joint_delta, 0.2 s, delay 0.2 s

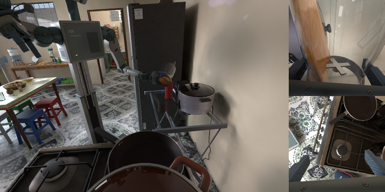R joints 13 110 131 -74 62 -27, 440 -383 1381, 40 17 -90, 86 -41 30, 110. L joints -18 28 108 -64 -25 -14, 535 446 1052, 96 28 -3, 10 -22 97, 103. Torso joints 939. Camera 1173 -497 1422, -63 65 -42, 74 67 -6

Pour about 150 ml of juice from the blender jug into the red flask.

R506491501496510502500 L499500502497499497490
